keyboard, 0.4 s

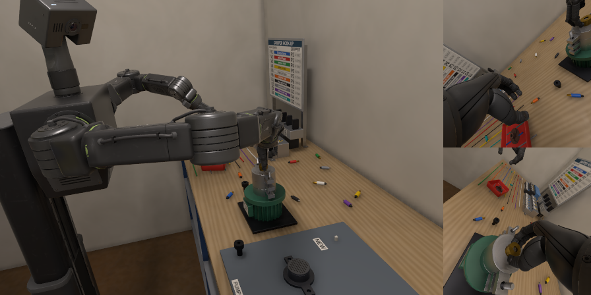R 96 416 853, 0 100 -2, 10 2 100, 20, tips 12 24 104, 20 57 105, 6 56 104, -8 34 53, -18 33 48. L -73 364 1100, 0 100 0, -98 0 -22, 32, tips 12 -17 104, 20 -61 105, 5 -62 105, -8 -34 56, -18 -33 50. Base. Camera 604, -3 37 93, 100 9 0

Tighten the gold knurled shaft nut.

R> f1 w1 e37 x15 thumb 0 4 -2 index -1 -5 -1 middle -1 -4 -1 ring 0 0 -2 little -1 0 -2
